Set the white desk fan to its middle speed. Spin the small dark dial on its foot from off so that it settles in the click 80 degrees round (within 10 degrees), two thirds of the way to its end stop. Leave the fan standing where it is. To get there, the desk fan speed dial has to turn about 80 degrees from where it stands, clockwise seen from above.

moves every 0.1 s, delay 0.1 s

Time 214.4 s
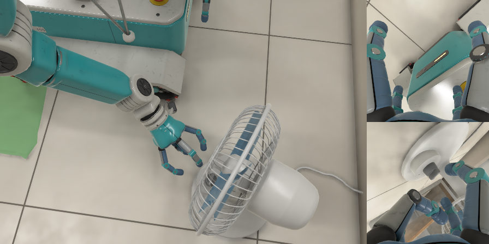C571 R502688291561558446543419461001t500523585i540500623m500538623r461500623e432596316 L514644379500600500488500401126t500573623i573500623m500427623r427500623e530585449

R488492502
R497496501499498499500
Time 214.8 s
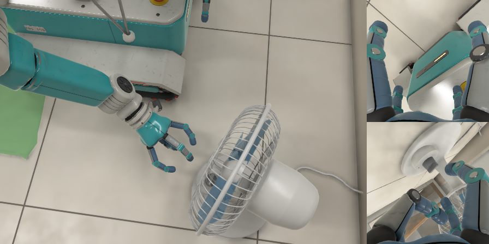C571 R498685292567555450544416467001t500523585i540500623m500538623r461500623e426593312 L514644379500600500488500401126t500573623i573500623m500427623r427500623e530585449

hold
hold
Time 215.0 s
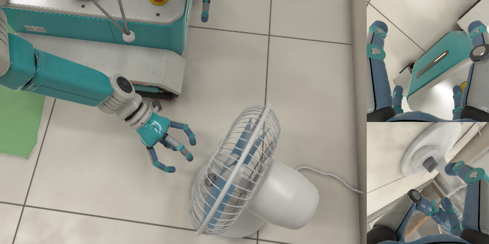C571 R498685292567555450544416467001t500523585i540500623m500538623r461500623e426593312 L514644379500600500488500401126t500573623i573500623m500427623r427500623e530585449

R500499499
hold
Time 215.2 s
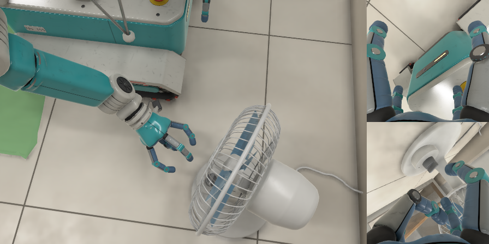C571 R498685292567555450544416467001t500523585i540500623m500538623r461500623e426593312 L514644379500600500488500401126t500573623i573500623m500427623r427500623e530585449

R501499499
hold
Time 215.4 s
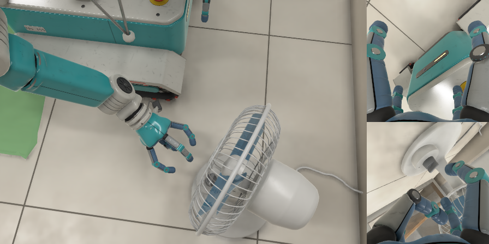C571 R498685292567555450544416467001t500523585i540500623m500538623r461500623e426593312 L514644379500600500488500401126t500573623i573500623m500427623r427500623e530585449

R500499500
hold
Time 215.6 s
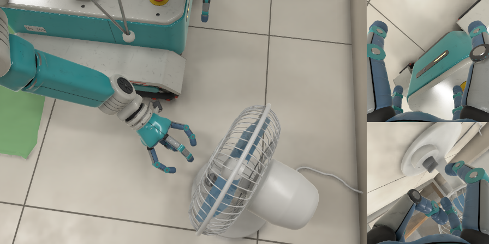C571 R498685292567555450544416467001t500523585i540500623m500538623r461500623e426593312 L514644379500600500488500401126t500573623i573500623m500427623r427500623e530585449

hold
hold
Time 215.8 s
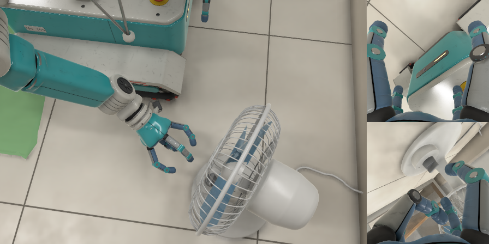C571 R498685292567555450544416468001t500523585i540500623m500538623r461500623e426593312 L514644379500600500488500401126t500573623i573500623m500427623r427500623e530585449

hold
hold
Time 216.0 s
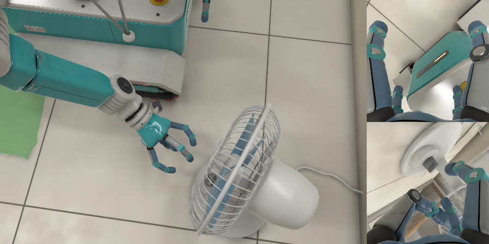C571 R498685292567555450544416468001t500523585i540500623m500538623r461500623e426593312 L514644379500600500488500401126t500573623i573500623m500427623r427500623e530585449

hold
hold
